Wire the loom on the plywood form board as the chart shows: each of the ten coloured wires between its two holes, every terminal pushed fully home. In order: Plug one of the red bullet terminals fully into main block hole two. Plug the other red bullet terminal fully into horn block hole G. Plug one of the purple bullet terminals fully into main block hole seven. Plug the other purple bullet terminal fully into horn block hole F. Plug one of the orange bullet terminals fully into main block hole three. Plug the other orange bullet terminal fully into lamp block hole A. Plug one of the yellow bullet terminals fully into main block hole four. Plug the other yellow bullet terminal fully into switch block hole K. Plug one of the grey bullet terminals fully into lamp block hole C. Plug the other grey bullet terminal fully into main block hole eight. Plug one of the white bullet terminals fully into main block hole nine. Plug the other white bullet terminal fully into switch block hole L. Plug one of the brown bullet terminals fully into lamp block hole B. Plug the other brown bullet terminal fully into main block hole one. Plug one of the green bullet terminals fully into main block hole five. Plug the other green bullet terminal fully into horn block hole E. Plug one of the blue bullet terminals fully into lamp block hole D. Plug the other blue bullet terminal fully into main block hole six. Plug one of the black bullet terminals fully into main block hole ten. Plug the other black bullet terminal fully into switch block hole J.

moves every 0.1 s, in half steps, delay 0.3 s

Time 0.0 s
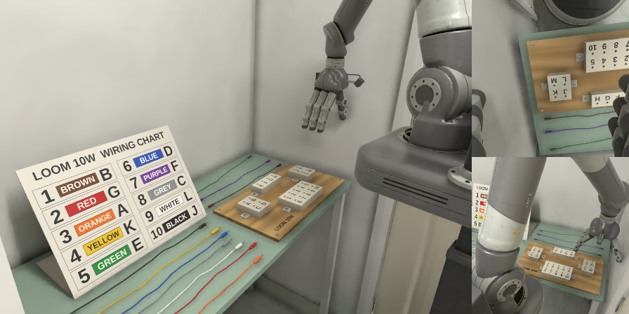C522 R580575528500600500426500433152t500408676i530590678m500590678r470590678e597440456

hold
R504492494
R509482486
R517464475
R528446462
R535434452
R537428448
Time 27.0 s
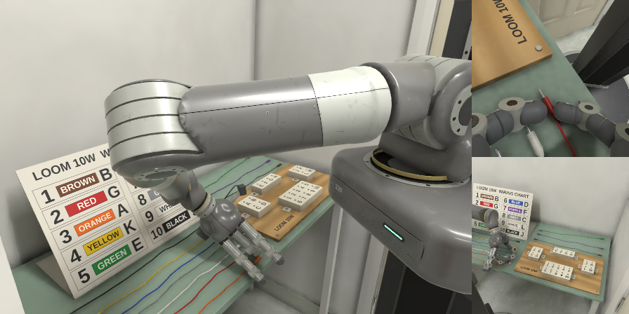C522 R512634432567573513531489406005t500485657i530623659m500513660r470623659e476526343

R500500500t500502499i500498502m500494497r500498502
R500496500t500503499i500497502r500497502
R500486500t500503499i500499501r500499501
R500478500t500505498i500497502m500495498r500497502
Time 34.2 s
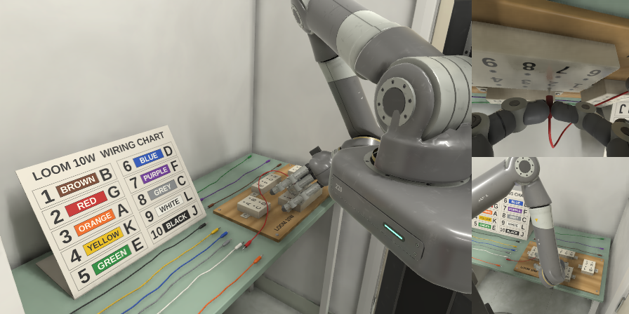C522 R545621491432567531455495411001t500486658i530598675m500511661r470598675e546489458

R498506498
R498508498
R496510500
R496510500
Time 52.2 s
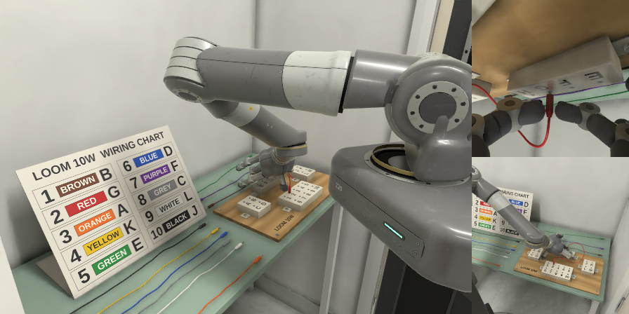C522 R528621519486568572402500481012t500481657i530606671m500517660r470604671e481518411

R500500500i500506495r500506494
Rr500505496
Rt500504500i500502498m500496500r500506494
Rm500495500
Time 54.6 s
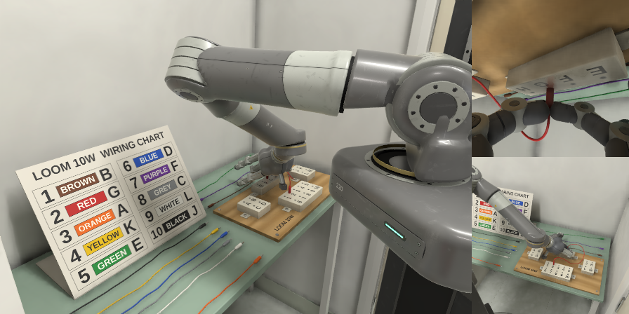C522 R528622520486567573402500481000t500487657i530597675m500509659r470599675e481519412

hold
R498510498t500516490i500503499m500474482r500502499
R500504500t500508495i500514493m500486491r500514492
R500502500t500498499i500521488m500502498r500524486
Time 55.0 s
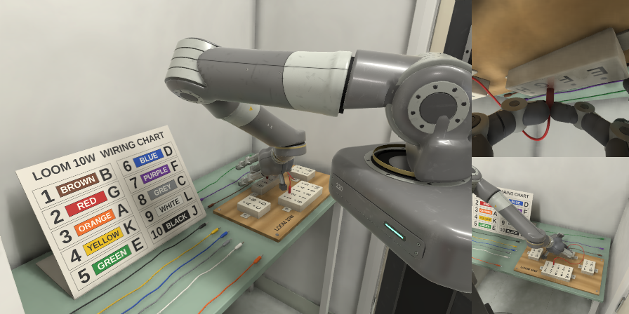C522 R528622520486567573402500481000t500487657i530594676m500509659r470595676e481519412

R500500500t500494501i500526483m500508501r500522486
R500488500t500494501i500517488m500508501r500516489
R500472502t500494502i500511491m500508502e498480494
R500462502496492500500t500497501m500503501e506466506
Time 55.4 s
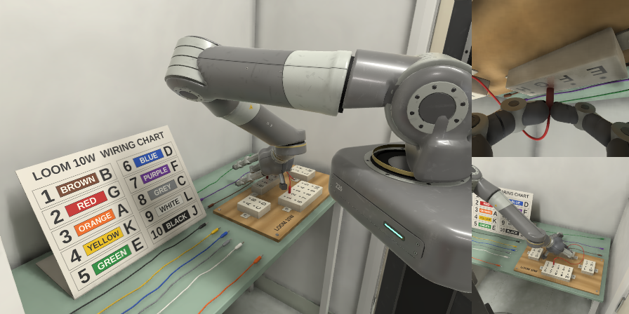C522 R528622520486568572402500480004t500485657i530614666m500512659r470617664e481518412

R500462500490484499500t500499500r500504496
R502462504484478499500m500499500
R502464502482474497500t500501500i500503497
R502464502482472495500
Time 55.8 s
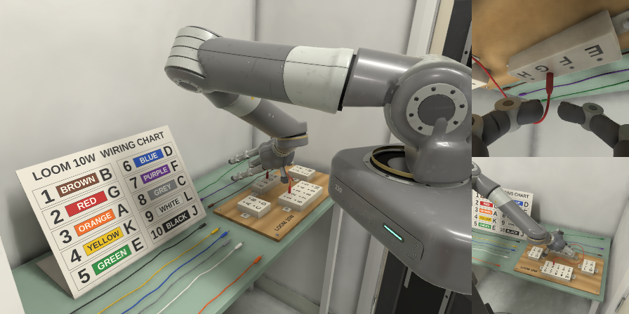C522 R528615520482570569403500475015t500480658i530622659m500518661r470623659e483511414

R502464504480470495500i500503497
R504464504480470495500
R504464504480470495500
R504464506482470493500e527478526
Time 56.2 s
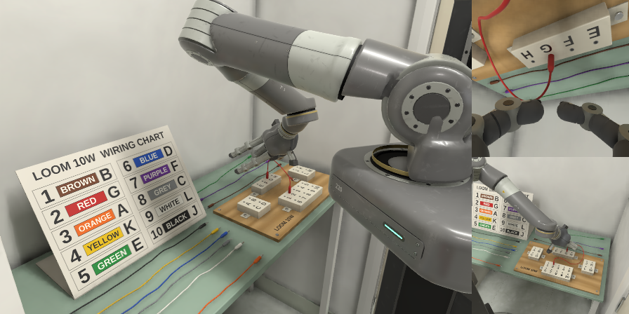C522 R528607520472579554411498455014t500481658i530622659m500518660r470625657e490500422

R506464508482470491500e523488523
R506466508483470489500
R505466510485470489500
R507466512485470489500
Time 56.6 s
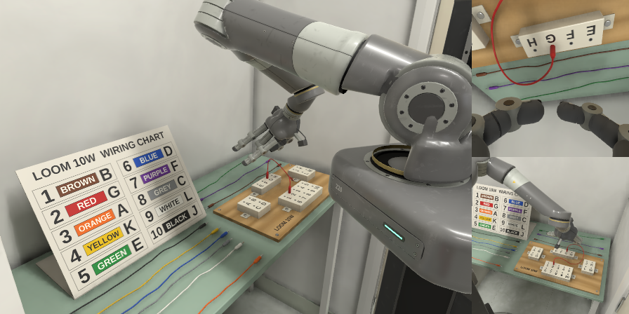C522 R529599521466587535423496437013t500481658i530622659m500517660r470625657e496495428

R509468515485470489500
R511472519487472487500
R513476523487472487500
R512486527489470485500
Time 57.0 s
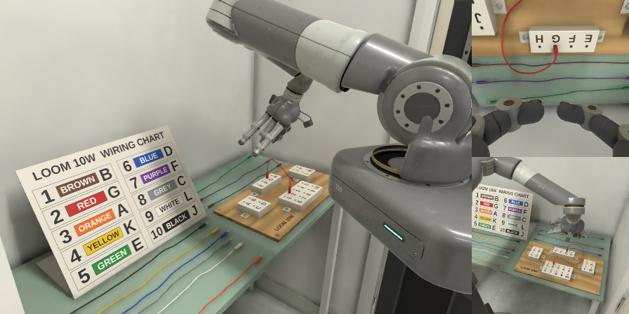C522 R530592523468593517439494421013t500481658i530622659m500517660r470625657e501493433

R516496531489470485500
R514504531489470485500
R514510531491470483500
R512518529493470484500
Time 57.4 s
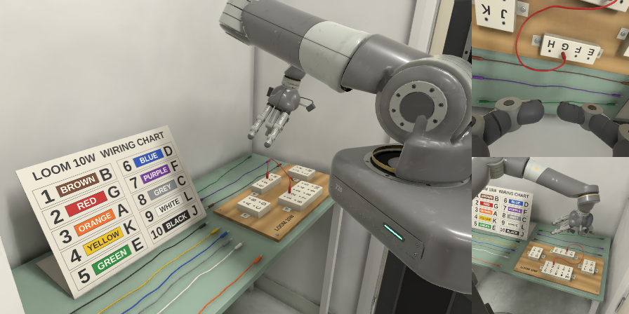C522 R533589528477597502457492410013t500481658i530622659m500517660r470625657e508496441

R510520527493470484500
R508522527495470484500
R506524526497470482500
R507524524497470482500
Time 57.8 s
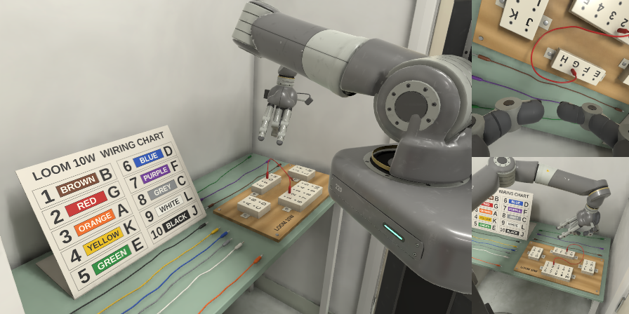C522 R537592534490599491478489403013t500481658i530622659m500517660r470625657e514504448

R505524524497470482500
R507526524499470482500
R505526524499468482500
R503526524501468482500
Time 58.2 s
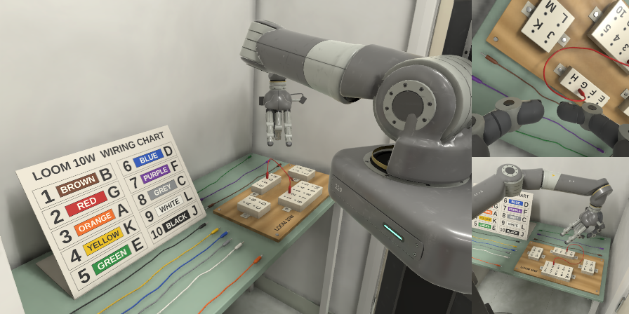C522 R538597540507599487500487401013t500481658i530622659m500517660r470625657e518513452

R503526524503470482500
R501528522503470480500
R501528522503468480500
R499528522505468482500
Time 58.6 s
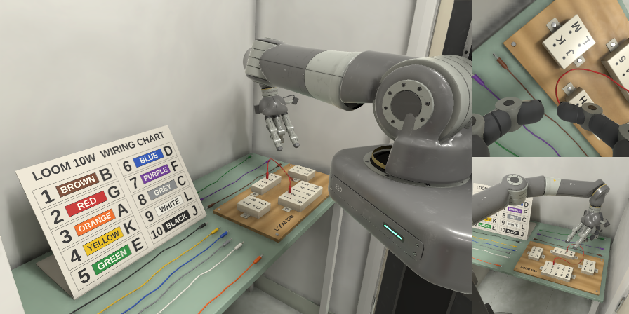C522 R540603546523597491522486403013t500481658i530622659m500517660r470625657e520522454

R499526524507468482500
R499526524507468482500
R497526524507468482500
R495526524509468482500e470546472
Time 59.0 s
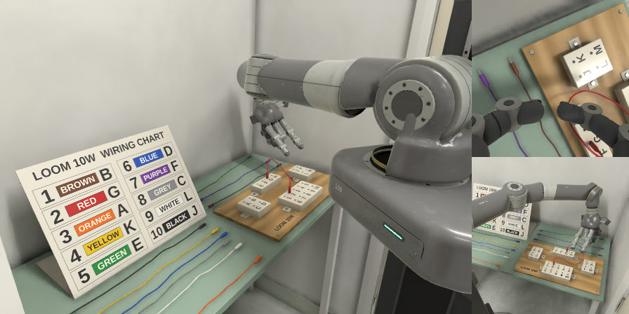C522 R540609551538593501543484411013t500481658i530622659m500517660r470625657e518530453

R495524524511468483500
R491524524513468485500
R491522524513468485500
R489522523513468485500i500504496
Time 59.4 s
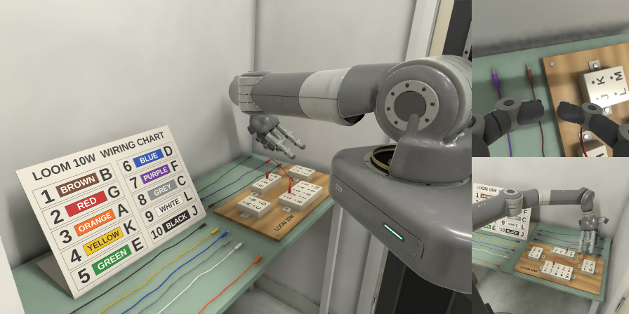C522 R539615556547587516561481423013t500481658i530622659m500517660r470625657e513539448

R487522525513468487500
R485520525515468487500
R483516525515470487500
R479512523513476491500
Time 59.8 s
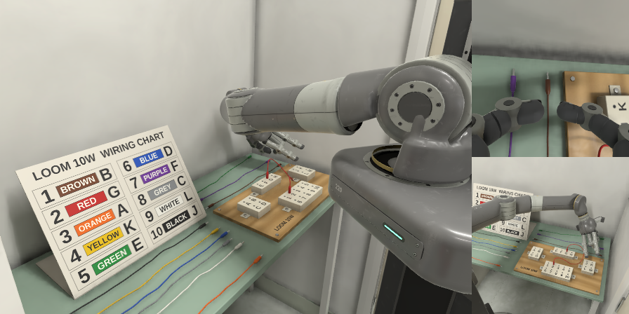C522 R536620562550579535576480438013t500481658i530622659m500517660r470625657e507548441

R479508521508484494500e496508494
R485504513
R494500506
hold
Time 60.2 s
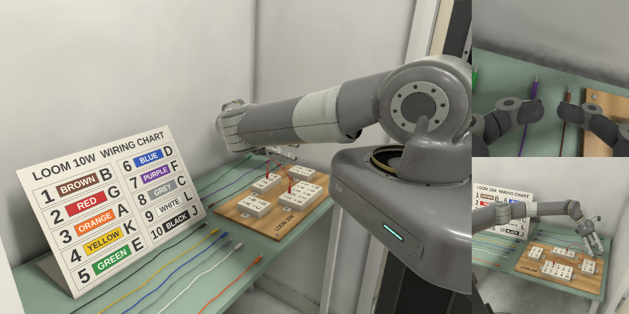C522 R532623568548572550585478451013t500481658i530622659m500517660r470625657e505554436

hold
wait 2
R504508504502498502500
R507518512
R513530523504498504500
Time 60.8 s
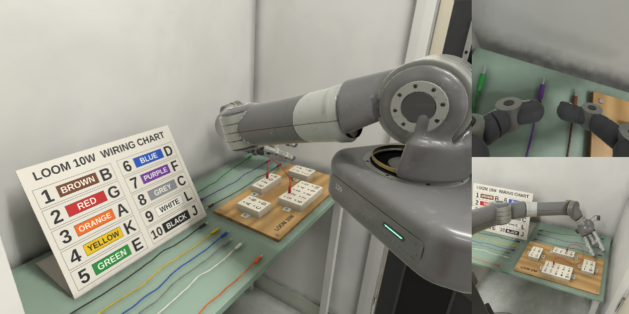C522 R531623569548572551585478452013t500481658i530622659m500517660r470625657e505554436

R514538529506498508500
R515540525e535504526
R509536517502498504500e527502522
R503524510e517502511
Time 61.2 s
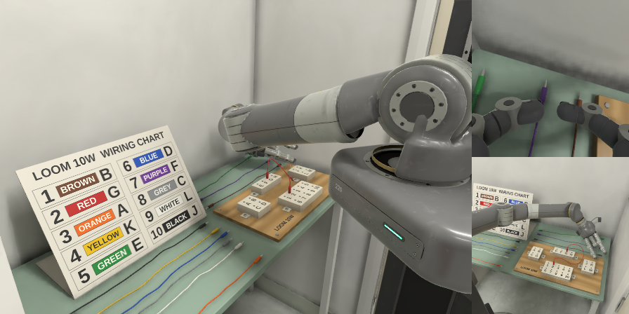C522 R533628572545572553586481452013t500481658i530622659m500517660r470625657e510556440

R502516502502500502500r500499501e508502504
R500514500r500498502
R500514500
Rr500497503
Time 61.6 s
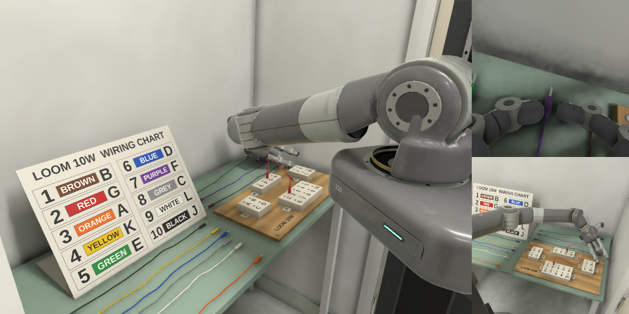C522 R535634575543572554587483453013t500481658i530622659m500517660r470627654e515556444

Rt500499501r500496504
hold
Rr500494506
Rt500503501i500503498m500495500r500495505
Rt500504501r500496504
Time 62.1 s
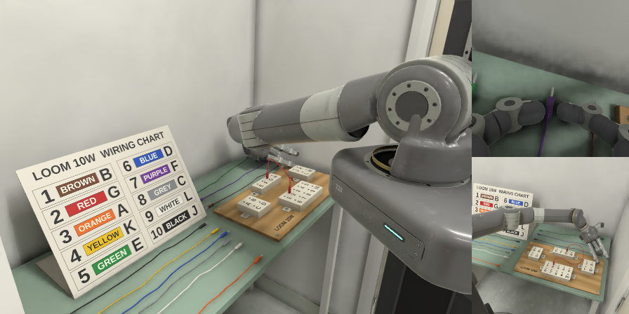C522 R534634576543572554587483453012t500482657i530622659m500517660r470628653e515556444

Rm500495500
Rt500504501m500494500r500497503
Rm500495500
Rt500503500m500495499
Rt500500499i500499501m500496497r500496504
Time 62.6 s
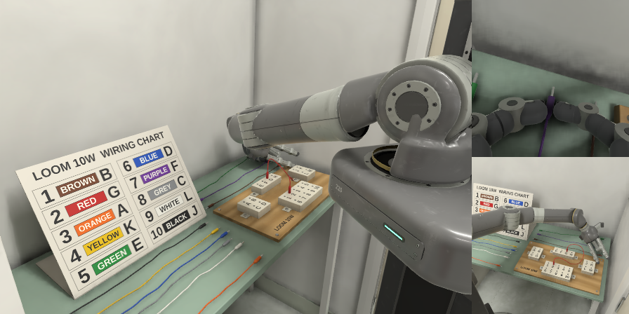C522 R534634576543572554587483453004t500485657i530624657m500513660r470628654e515556444

Rt500503497i500494505m500491494r500493506
Rt500507495i500493506m500486490r500490509
Ri500492506m500486491r500491508
Rt500508496i500492506m500485491r500493507
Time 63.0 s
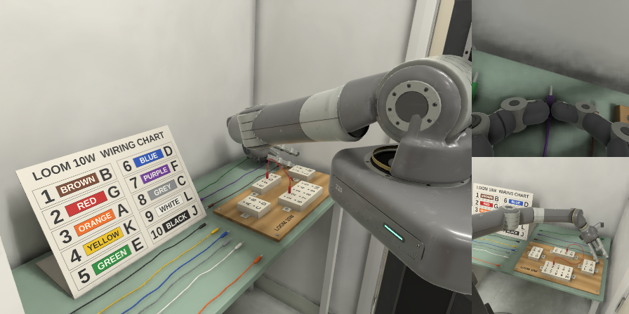C522 R534634576543572554587483453002t500486658i530624657m500511661r470628654e515556444

R502508500i500492506
R502504500i500492505
R502494500i500492505r500492507
R500484502i500492505r500492507
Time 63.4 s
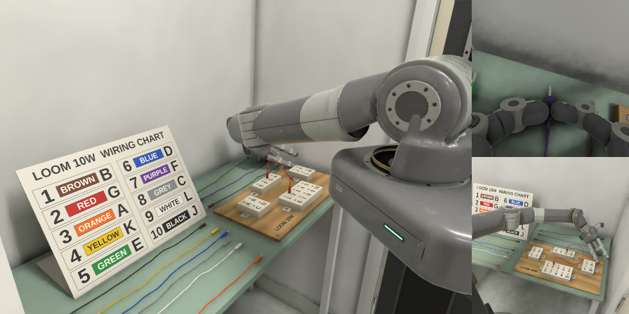C522 R534634575544572554587483453001t500486657i530615665m500510661r470627655e515556444

R498472502t500509495i500492505r500493506
R498464502i500492505r500492506
R500466500t500506497i500492504m500490494r500492506
R500476500t500504498i500494503m500493496r500492506
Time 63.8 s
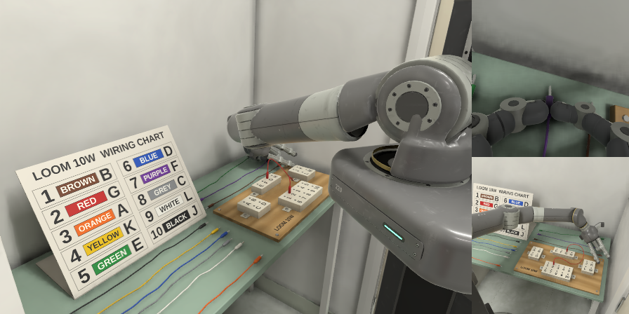C522 R535632575543572554587484453001t500486658i530605671m500510661r470621660e513554443

R500488500r500492505
R500496500i500497501r500492505
Rr500492505
Rr500492505
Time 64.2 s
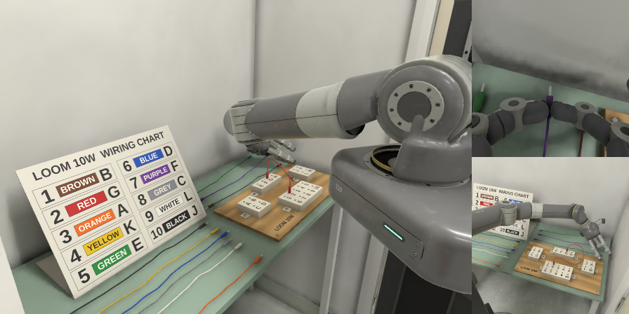C522 R534625576542572555587485453001t500486658i530597676m500510661r470612667e510551442

Rr500492505
hold
R502500500
hold
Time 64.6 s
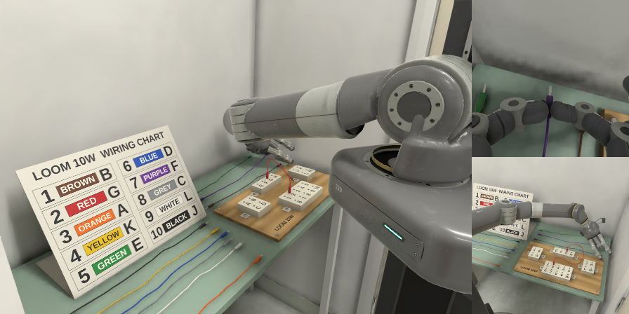C522 R534625576542572555587485453001t500486658i530594676m500510661r470603673e510551442

hold
hold
hold
R502474492492510508500m500492495r500501499
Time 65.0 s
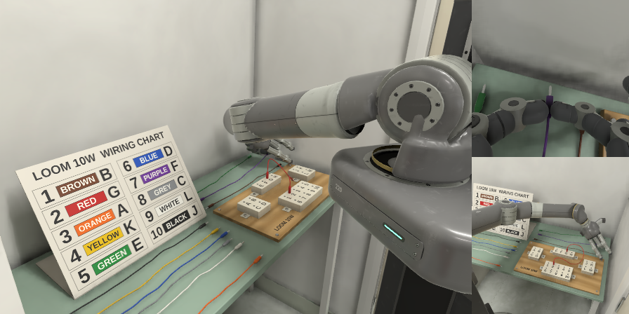C522 R535625576542572555587485453001t500486658i530594676m500510661r470598676e510551442

R505446482481522513500
R506430470477526517500t500506497m500490494r500500499
R508434460479526519500t500507496m500489493r500498500
R509438450479526521500t500508495m500487492r500497501
R511442445479526521500t500509495m500485491r500497501
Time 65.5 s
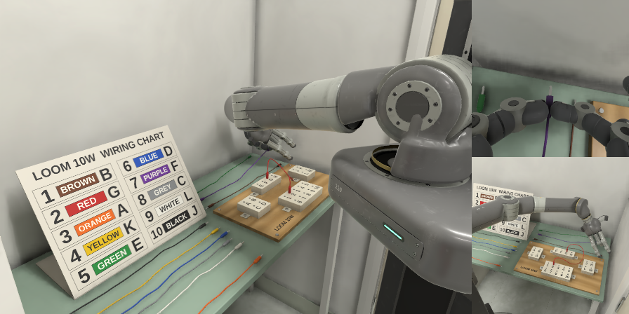C522 R536616572542581541581486443001t500485658i530594676m500510661r470598675e511541446

R513446441481526521500t500510494m500484490
R514450437481526523500t500511494m500482489
R512454435481526523500
R516456433481526523500
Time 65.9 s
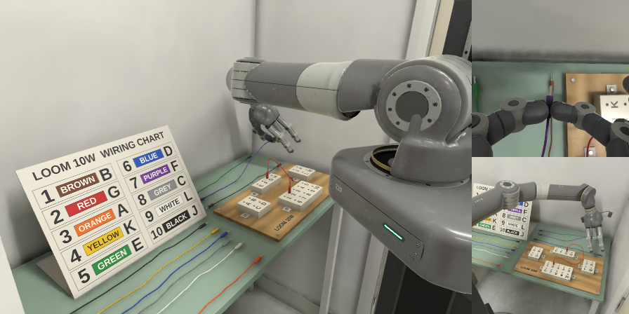C522 R538604560535591522571489430001t500486658i530594676m500510661r470595676e510526447

R514460431483524525500
R514462429485524525500
R516464427485524525500
R516468427487524525500
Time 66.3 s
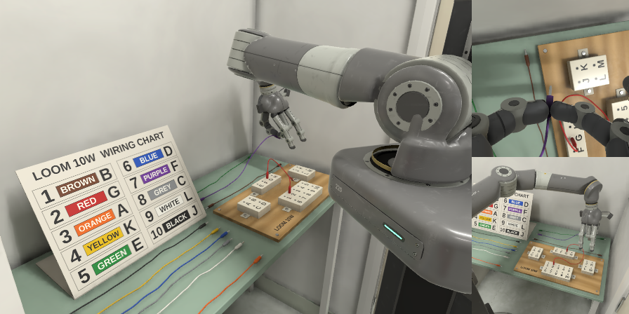C522 R541595545521598505559492419001t500486658i530594676m500510661r470595676e509511446

R516472427486524527500
R514476425488524527500
R516480425490524527500e515444489
R517484421490524527500e517448489
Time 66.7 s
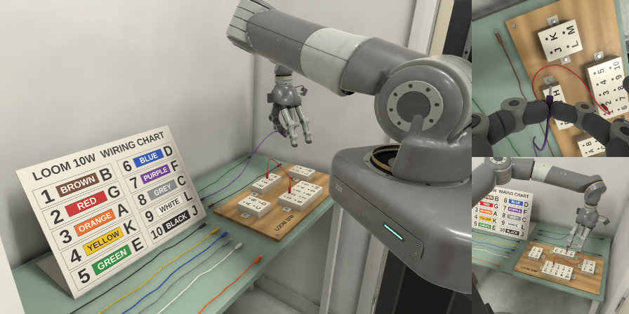C522 R544589529501600494545494411001t500486658i530594676m500510661r470595676e510496443

R517490421490524527500e521450491
R518496423492522528500
R518506423494522530500
R516514423496524530500
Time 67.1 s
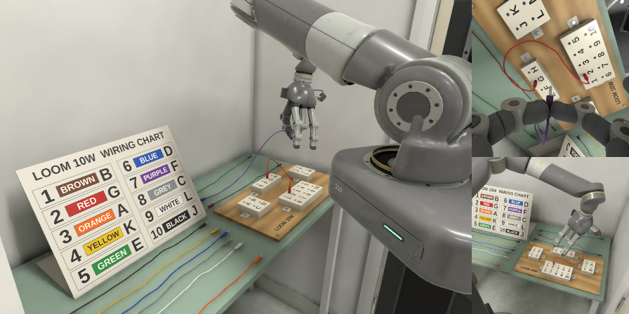C522 R547585513480597490528496404001t500486658i530594676m500510661r470595676e513485440

R516526429498522528500
R516538435498522528500
R513550443498522528500
R511560455500520528500t500510494m500484490
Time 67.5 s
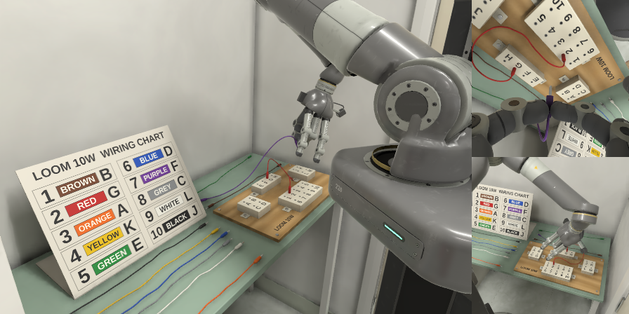C522 R551588496458590494512499401001t500486658i530594676m500510661r470595676e520476440

R508568466502520528500t500511493m500482488e555536549
R505572476504522528500e559548553
R505566486506522526500
R502554492507520524500
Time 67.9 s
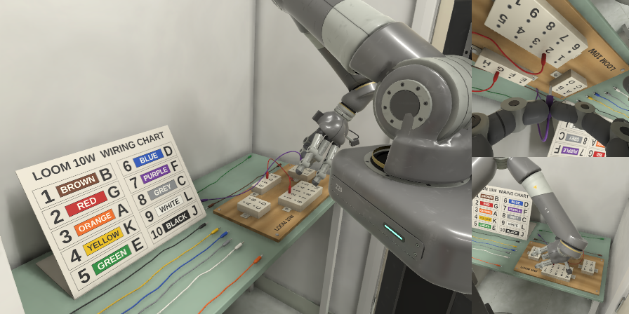C522 R553601486439579503496500400001t500486658i530594676m500510661r470595676e531480449

R502530498503512516500
R500510500
Rt500510494m500484490
Rt500506496i500499500m500489493r500499501
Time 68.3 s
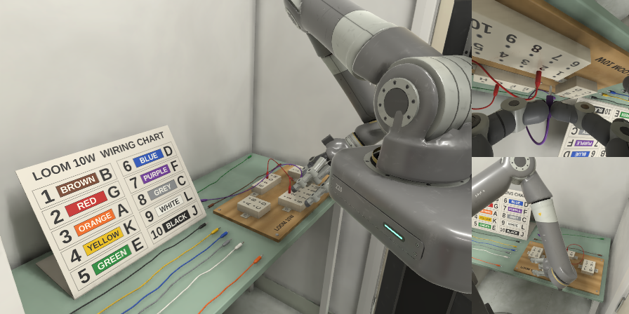C522 R553612485427567515482502402001t500486658i530594676m500510661r470595676e544489458

Rt500505497m500491495
hold
Ri500501500
hold
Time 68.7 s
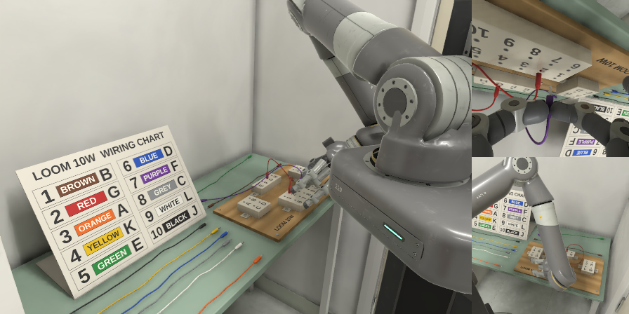C522 R553612485427567515482502402001t500486658i530593676m500510661r470594676e544489458

hold
hold
hold
hold
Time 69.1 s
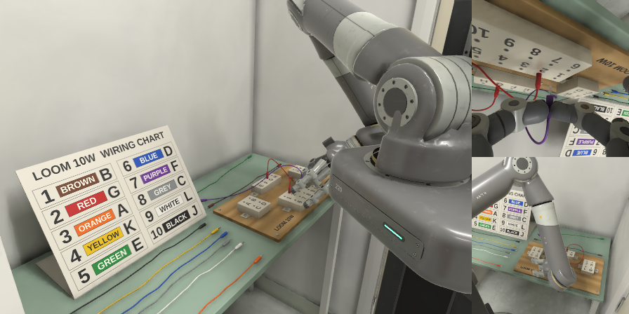C522 R553612485427567514482502402001t500486658i530594676m500510661r470594677e544489458

hold
hold
hold
hold
